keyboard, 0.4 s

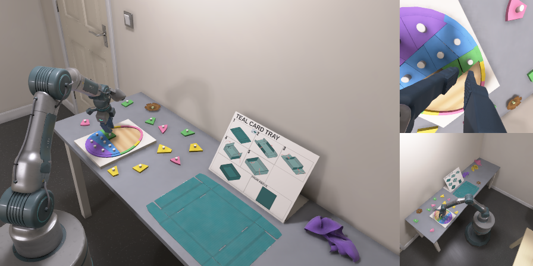R -411 946 1371, 3 96 29, 11 -29 95, 17. Base. Camera 1768, 3 57 82, 100 -5 0

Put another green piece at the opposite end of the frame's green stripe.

> d16 r2 w97 i1 e1 l1
